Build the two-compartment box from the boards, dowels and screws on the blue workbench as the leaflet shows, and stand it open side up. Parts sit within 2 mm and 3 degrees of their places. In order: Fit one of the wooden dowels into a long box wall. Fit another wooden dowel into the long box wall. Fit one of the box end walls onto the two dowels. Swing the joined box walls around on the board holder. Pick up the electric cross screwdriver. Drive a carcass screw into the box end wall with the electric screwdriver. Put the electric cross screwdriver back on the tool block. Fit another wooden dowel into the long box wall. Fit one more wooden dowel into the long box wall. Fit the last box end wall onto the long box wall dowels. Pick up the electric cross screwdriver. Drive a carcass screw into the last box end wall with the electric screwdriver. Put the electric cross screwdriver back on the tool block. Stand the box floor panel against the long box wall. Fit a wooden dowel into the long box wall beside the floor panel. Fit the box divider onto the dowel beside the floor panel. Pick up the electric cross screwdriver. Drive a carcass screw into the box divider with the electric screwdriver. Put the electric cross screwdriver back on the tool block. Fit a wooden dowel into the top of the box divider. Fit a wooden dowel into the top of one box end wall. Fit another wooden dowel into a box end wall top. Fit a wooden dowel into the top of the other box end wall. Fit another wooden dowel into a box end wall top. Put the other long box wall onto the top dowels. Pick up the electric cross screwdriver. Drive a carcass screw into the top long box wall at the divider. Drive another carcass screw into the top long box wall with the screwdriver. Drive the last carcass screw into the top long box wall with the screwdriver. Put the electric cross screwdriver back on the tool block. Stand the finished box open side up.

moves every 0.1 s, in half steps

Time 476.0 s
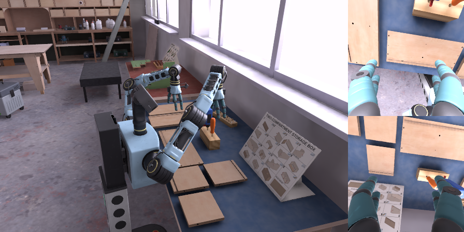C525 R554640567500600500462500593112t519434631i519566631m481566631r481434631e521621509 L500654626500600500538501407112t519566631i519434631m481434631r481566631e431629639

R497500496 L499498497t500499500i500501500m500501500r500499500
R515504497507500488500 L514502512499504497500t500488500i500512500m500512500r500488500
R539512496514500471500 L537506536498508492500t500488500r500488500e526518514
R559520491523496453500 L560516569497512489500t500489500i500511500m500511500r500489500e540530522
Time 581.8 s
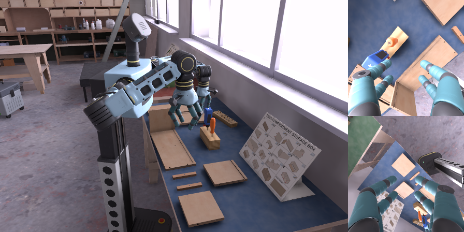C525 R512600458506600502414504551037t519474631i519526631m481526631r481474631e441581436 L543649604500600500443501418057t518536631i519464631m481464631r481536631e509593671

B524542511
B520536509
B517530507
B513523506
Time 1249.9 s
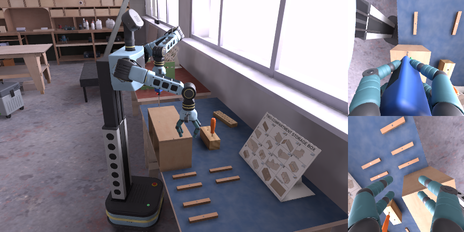C525 R516651528500600500401500515050t519466631i519533631m481533631r481467631e443574537 L473630645496600498597505524015t521514628i519483630m481483630r481516629e502559717

L498518504
L498518504
L498518504
L498518504
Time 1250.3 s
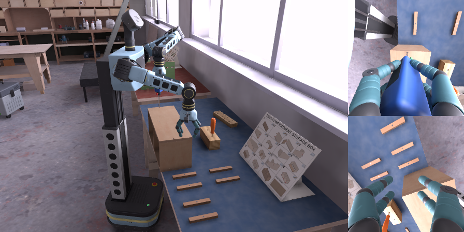C525 R516651528500600500401500515050t519466631i519533631m481533631r481467631e443574537 L473630645496600498597505524015t521514628i519483630m481483630r481516629e502559717

L498520504
hold
L498518504
hold
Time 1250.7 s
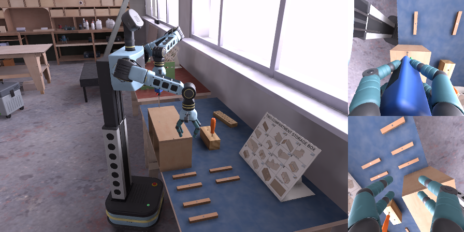C525 R516651528500600500401500515050t519466631i519533631m481533631r481467631e443574537 L473631645496600498597505524015t521514628i519483630m481483630r481516629e502560717

L498518504
L498518504
L498518504
L498518504
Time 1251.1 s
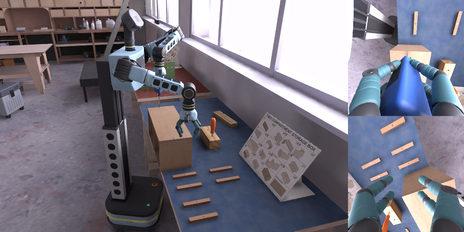C525 R516651528500600500401500515050t519466631i519533631m481533631r481467631e443574537 L474631645496600498597505524015t521514628i519483630m481483630r481516629e502560717

L498518504
L498518504
L498518504
L498520504
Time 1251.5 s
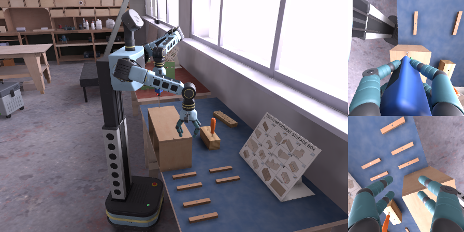C525 R516651528500600500401500515050t519466631i519533631m481533631r481467631e443574537 L474631645496600498597505524015t521514628i519483630m481483630r481516629e502560717

hold
hold
hold
hold
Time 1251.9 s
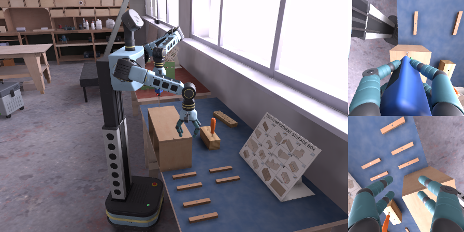C525 R516651528500600500401500515050t519466631i519533631m481533631r481467631e443574537 L474631645496600498597505524015t521514628i519483630m481483630r481516629e502560716

L498518504
hold
L496520503
hold
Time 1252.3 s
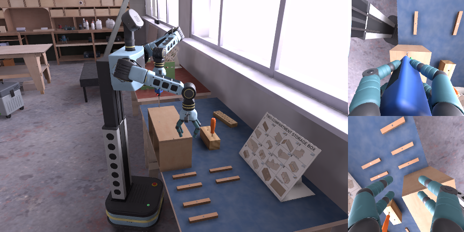C525 R516651528500600500401500515050t519466631i519533631m481533631r481467631e443574537 L473632645496600498597505525015t521514628i519483630m481483630r481516629e502560716

hold
hold
hold
L498520504
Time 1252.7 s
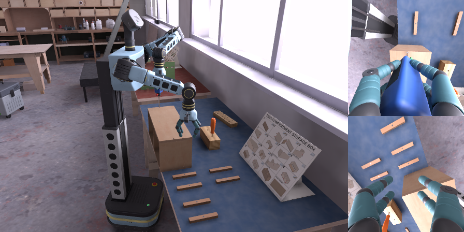C525 R516651528500600500401500515050t519466631i519533631m481533631r481467631e443574537 L473632645496600498597505525015t521514628i519483630m481483630r481516629e502560716

hold
hold
hold
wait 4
L497506505
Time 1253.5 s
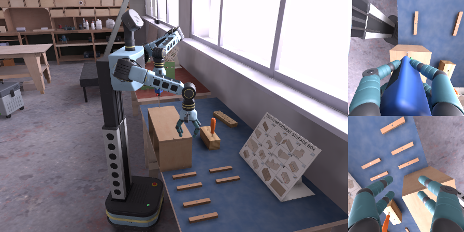C525 R516651528500600500401500515050t519466631i519533631m481533631r481467631e443574537 L473632645496600498597505525015t521514628i519483630m481483630r481516629e502560716

L495492504
L494472503
L497452505
L511438517500496500500
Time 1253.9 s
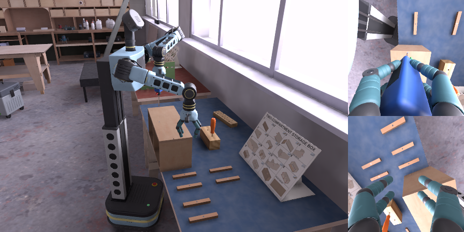C525 R517651528500600500401500515050t519466631i519533631m481533631r481467631e443574537 L473630645495600498597505524015t521514628i519483630m481483630r481516629e502559717

L531444535500488500500
L564476562500476500500
L592512586500468500500
L611538601500462500500
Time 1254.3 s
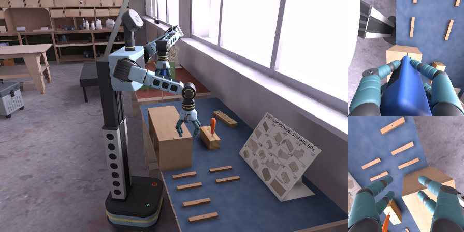C525 R516651528501600500401501515050t519466631i519533631m481533631r481467631e443574537 L482623653496600498594505534015t521514628i519483630m481483630r481516629e501559729

L617550607500460500500
L617554607501458498500
L616554609501458498500
L616554609501458498500
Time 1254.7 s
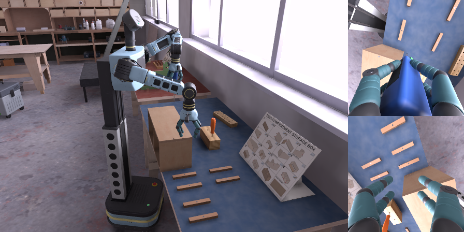C525 R516651528500600500401500515050t519466631i519533631m481533631r481467631e443574537 L502632669496600496584506554015t521514628i519483630m481483630r481516629e499567748

L616554609503458499500
L618554610503458499500
L620554611504458497500e476534548
L620554611502458496500e480530537
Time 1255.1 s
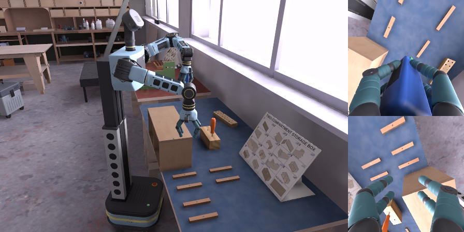C525 R516651528500600500401500515050t519466631i519533631m481533631r481467631e443574537 L521640686496600495569506572015t521514628i519483630m481483630r481516629e494575760

L620554611502458496500
L618554610501456498500
L619552608502456496500
L619552608504456497500
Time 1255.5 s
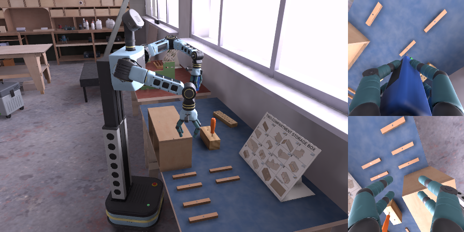C525 R516651528500600500401500515050t519466631i519533631m481533631r481467631e443574537 L538648701497600495553506585015t521514628i519483630m481483630r481516629e492580763

L619552608504458497500
L619552608502458496500
L615552606502460496500
L605546596502462496500
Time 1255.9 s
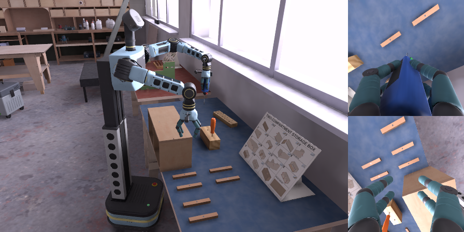C525 R516651528500600500401500515050t519466631i519533631m481533631r481467631e443574537 L561658720498600495529505596015t521514628i519483630m481483630r481516629e496585760

L590540585502468496500
L569530565502474496500
L551520548502480496500t498463472
L530510528
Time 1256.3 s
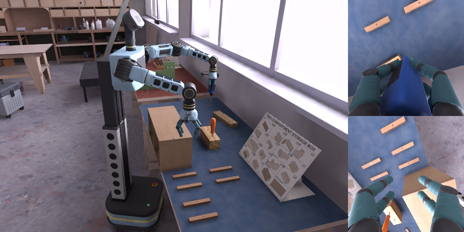C525 R517651528500600500401500515050t519466631i519533631m481533631r481467631e442574537 L574664732499600495513505599015t521514628i519483630m481484630r481516629e501591753

hold
hold
hold
hold
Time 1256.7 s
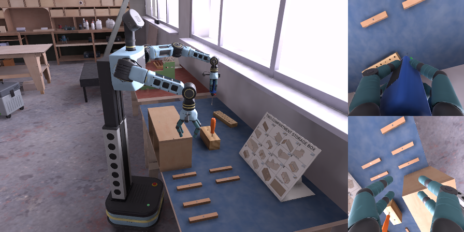C525 R516651528500600500401500515050t519466631i519533631m481533631r481467631e442574537 L576665734500600495510505599015t521514628i519483630m481484630r481516629e502592751

hold
hold
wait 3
B503497500
B511489500
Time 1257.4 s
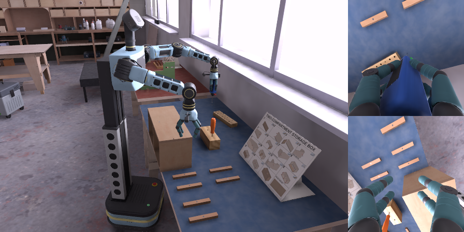C525 R516651528500600500401500515050t519466631i519533631m481533631r481467631e443574537 L576665734501600495511504599015t521514628i519483630m481484630r481516629e502592751

B521477500
L503498490 B531467500
B537461500
B538460500
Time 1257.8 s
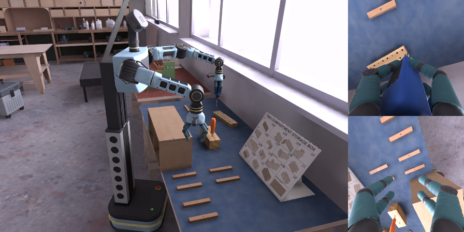C525 R526651514500600500401500515050t519466631i519533631m481533631r481467631e453574523 L586665720501600495510505599015t521514628i519483630m481484630r481516629e513592737

B534463501
B527471501
B516483500
hold
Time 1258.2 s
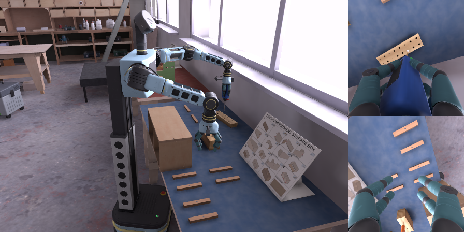C525 R537652499500600500401500515050t519466631i519533631m481533631r481467631e462574509 L597665705500600496510504599015t521514628i519483630m481484630r481516629e521592724

hold
hold
hold
hold
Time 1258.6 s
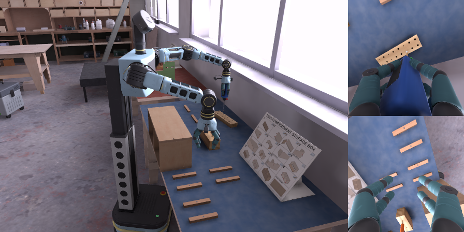C525 R535650501501600499401501515050t519466631i519533631m481533631r481467631e462574509 L595665707501600495510505599015t521514628i519483630m481484630r481516629e522592724

hold
hold
hold
hold
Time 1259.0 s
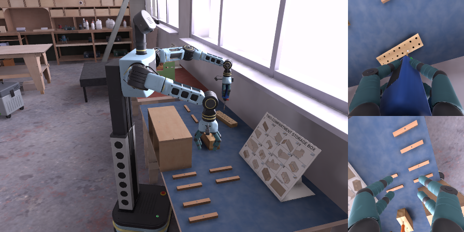C525 R536651500500600500401500515050t519466631i519533631m481533631r481467631e462574509 L596665706500600496510504599015t521514628i519483630m481484630r481516629e522592724

hold
hold
hold
hold
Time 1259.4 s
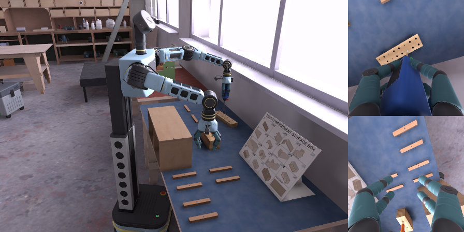C525 R536651500500600500401500515050t519466631i519533631m481533631r481467631e462574509 L596665706500600496510504599015t521514628i519483630m481484630r481516629e522592724

hold
hold
hold
hold
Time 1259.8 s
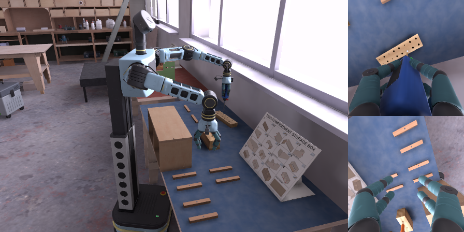C525 R536651500500600500401500515050t519466631i519533631m481533631r481467631e462574509 L596665706501600496510504599015t521514628i519483630m481484630r481516629e522592724

hold
L496510500
L493522501
L490528501
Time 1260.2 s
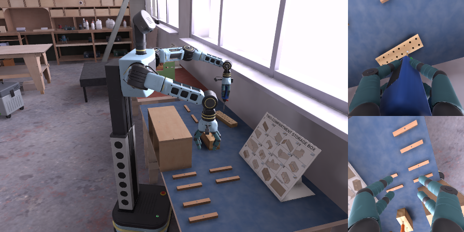C525 R536651500500600500401500515050t519466631i519533631m481533631r481467631e462574509 L596668706500600496510504599015t521514628i519483630m481484630r481516629e522593724

L492522502
L495516502
L495512502
L496510500
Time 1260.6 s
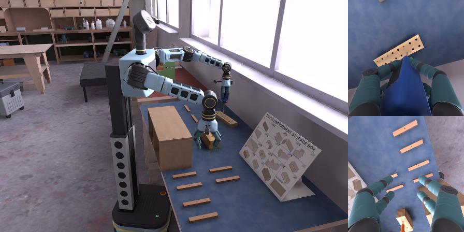C525 R536651500500600500401500515050t519466631i519533631m481533631r481467631e462574509 L595671706500600495510504599015t521514628i519483630m481484630r481516629e522594723

L497508501501500498500
hold
hold
L496504503
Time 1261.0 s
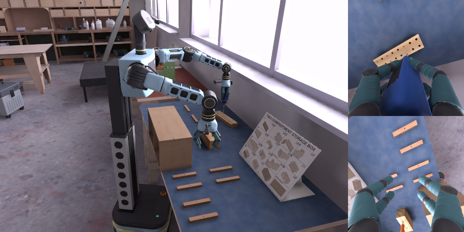C525 R536651500500600500401500515050t519466631i519533631m481533631r481467631e462574509 L595671706501600496510504599015t521514628i519483630m481484630r481516629e522595723

L496504500
hold
L498504499
L499504502
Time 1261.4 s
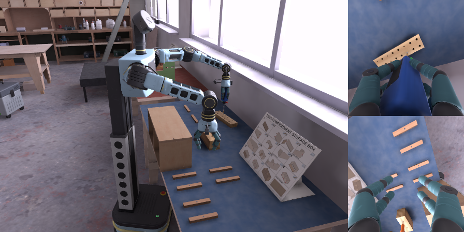C525 R536651500500600500401500515050t519466631i519533631m481533631r481467631e463574510 L595671706501600496510504599015t521514628i519483630m481484630r481516629e522595723

L498504504
hold
L496502503
L496492503
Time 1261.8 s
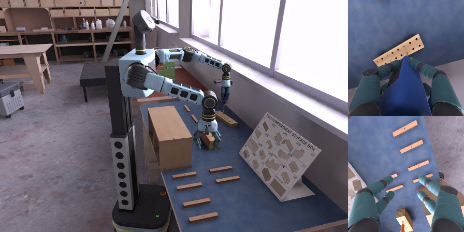C525 R536651500500600500401500515050t519466631i519533631m481533631r481467631e463574510 L595671706501600496510504599015t521514628i519483630m481484630r481516629e522595723

L496480503
L496468503
L496458500
L494458499
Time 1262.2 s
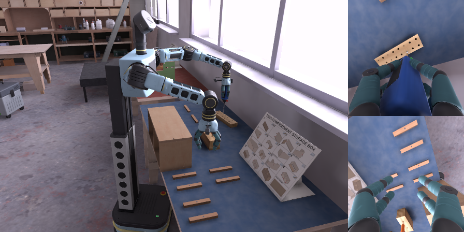C525 R536651500500600500401500515050t519466631i519533631m481533631r481467631e462574509 L595667706501600496510504599015t521514628i519483630m481484630r481516629e521593725

L496456500
L496452500
L497448501
L497446501
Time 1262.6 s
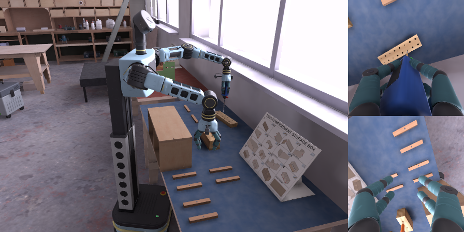C525 R536651500500600500401500515050t519466631i519533631m481533631r481467631e462574509 L595661706501600496510504599015t521514628i519483630m481484630r481516629e521590726

L497452501
L496464500
L496480500
hold
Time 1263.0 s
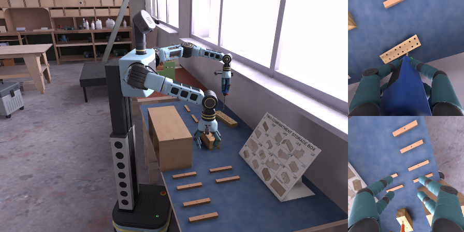C525 R536651500500600500401500515050t519466631i519533631m481533631r481467631e462574509 L595655706501600496510504599015t521514628i519483630m481484630r481516629e520587726

Lt496463472i501552446m501551446r501449447
hold
hold
hold
L477488476500506500500
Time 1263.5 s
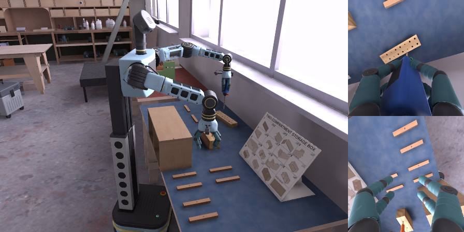C525 R536651500500600500401500515050t519466631i519533631m481533631r481467631e462574509 L595655706501600496510504599015t521514628i519483630m481484630r481516629e520587726

L458478448500514500500
L434466416500526500500
L419460397500532500500
L409456382499536502500e488470509
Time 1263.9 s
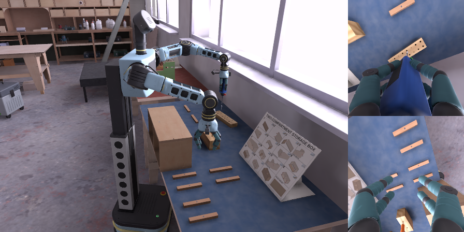C525 R536651500500600500401500515050t519466631i519533631m481533631r481467631e462574509 L587651695501600496521503598015t521514628i519483630m481484630r481516629e517584730

L407454379499538502500e493468501
L406454376499538502500e501468489
L405454378499538502500
L405454378499538502500
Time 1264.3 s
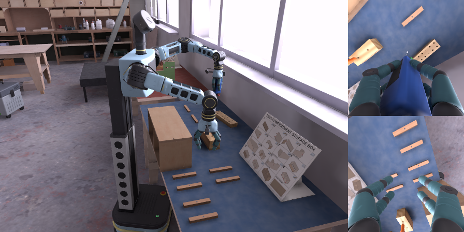C525 R536651500500600500401500515050t519466631i519533631m481533631r481467631e462574509 L572644675500600496541503591015t521514628i519483630m481484630r481516629e516579730

L405454378499538502500
L407454379499538502500
L405454378499538502500
L407454379499538502500e524468435
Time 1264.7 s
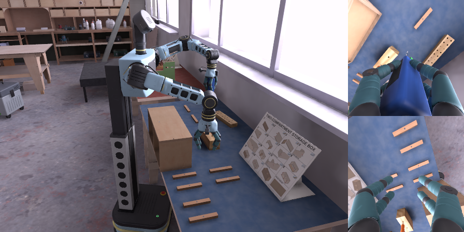C525 R536651500500600500401500515050t519466631i519533631m481533631r481467631e462574509 L557637656499600497559503580015t521514628i519483630m481484630r481516629e519575724

L407454379497538501500e524466427
L405454378497540501500e522464418
L405454378499540502500
L405454378499538502500
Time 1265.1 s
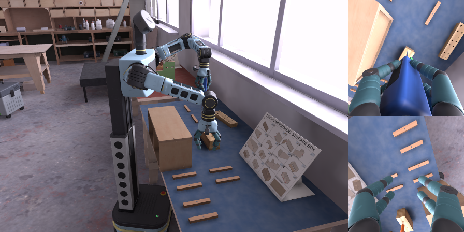C525 R536651500500600500401500515050t519466631i519533631m481533631r481467631e462574509 L545631638499600497573503568015t521514628i519483630m481484630r481516629e523569711

L405454378499538502500
L407454379497538501500
L406454380497538501500
L408454381497538501500
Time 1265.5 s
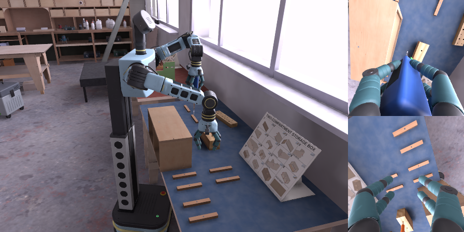C525 R536651500500600500401500515050t519466631i519533631m481533631r481467631e462574510 L528623615497600498587503548015t521514628i519483630m481484630r481516629e524564694

L408456384497536501500
L416460395497534501500
L426464410497530501500
L442472430497522501500
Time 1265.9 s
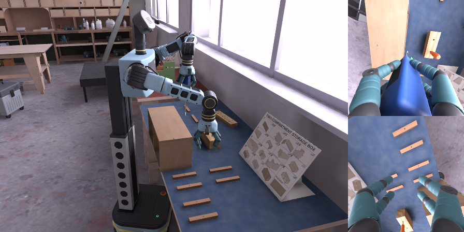C525 R536651500500600500401500515050t519466631i519533631m481533631r481467631e462574510 L514617597497600498595504531015t521514628i519483630m481484630r481516629e521562676

L457480449497516501500
L474488472
hold
L494494499
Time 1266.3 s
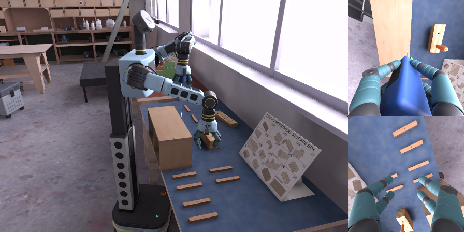C525 R536651500500600500401500515050t519466631i519533631m481533631r481467631e463574510 L509614591496600498597504524015t521514628i519483630m481484630r481516629e519561669

hold
hold
hold
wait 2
L497498505
